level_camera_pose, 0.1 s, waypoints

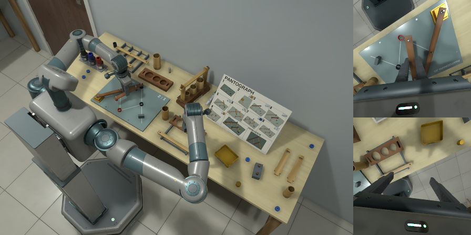R 73 1330 749, 0 100 0, 37 0 -93, 128. L -307 1436 1141, 0 100 1, -59 -1 81, 21. Base. Camera 1534, 0 83 55, 100 0 0
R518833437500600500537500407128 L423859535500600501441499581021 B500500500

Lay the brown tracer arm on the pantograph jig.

R518832437500600500537500407128 L428864525500600501461499592000 B501501500
